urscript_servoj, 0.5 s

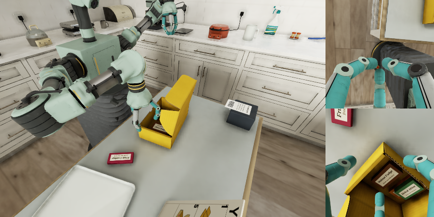R joints 98 45 -80 111 -127 126 102, 462 -213 126, 6 0 -100, -20 98 -1, 84, tips 0 -50 147, 44 25 147, -43 25 147. L joints 149 65 -101 108 -102 135 -59, 343 328 333, 18 -19 -97, 47 -84 25, 10, tips 0 13 146, 11 -7 146, -11 -7 146. Torso joints 226. Base. Camera 726 -570 555, -34 69 -64, 90 44 -1
servoj([1.7147, 0.7842, -1.3914, 1.9459, -2.2101, 2.2030, 1.7720]) # right
rq_move(104) # right
set_thumb([0.000, -0.050, 0.147]) # right
set_index([0.044, 0.025, 0.147]) # right
set_middle([-0.043, 0.025, 0.147]) # right
servoj([2.5958, 1.1412, -1.7593, 1.8894, -1.7876, 2.3585, -1.0377]) # left
rq_move(237) # left
set_thumb([0.000, 0.013, 0.146]) # left
set_index([0.011, -0.007, 0.146]) # left
set_middle([-0.011, -0.007, 0.146]) # left
set_torso([0.226])
set_base([0.000, 0.000, 0.0000])

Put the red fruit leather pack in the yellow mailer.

servoj([1.7528, 1.0365, -1.4705, 2.0075, -2.1572, 2.1787, 1.3785]) # right
rq_move(102) # right
set_middle([-0.044, 0.025, 0.147]) # right
servoj([2.5949, 1.1402, -1.7601, 1.8884, -1.7884, 2.3581, -1.0380]) # left
set_thumb([0.000, 0.012, 0.146]) # left
set_middle([-0.011, -0.006, 0.146]) # left
set_base([0.000, 0.000, 0.0001])
